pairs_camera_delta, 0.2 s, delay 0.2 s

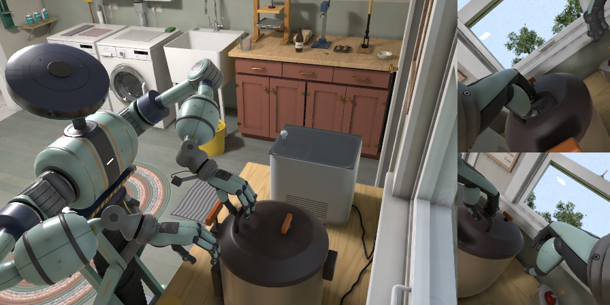R -60 237 883, 45 75 48, 89 -37 -27, 41, tips 15 19 124, 21 75 126, 4 76 126, -12 75 122. L 36 167 1041, 37 86 35, -81 11 58, 14, tips 15 -32 125, 21 -63 125, 4 -60 125, -12 -60 122. Camera 1061, -6 -83 -55

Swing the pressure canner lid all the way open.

R: position x=+0 y=+0 z=+0 grip=+1 thumb thumb_x=-1 thumb_y=+0 thumb_z=+1 index index_x=+0 index_y=+0 index_z=+0 middle middle_x=+0 middle_y=+0 middle_z=+0 ring ring_x=+0 ring_y=+0 ring_z=+0 | L: position x=+0 y=+0 z=+0 grip=-14 thumb thumb_x=+0 thumb_y=-8 thumb_z=+0 index index_x=+0 index_y=+7 index_z=+0 middle middle_x=+0 middle_y=+8 middle_z=+0 ring ring_x=+0 ring_y=+8 ring_z=+0
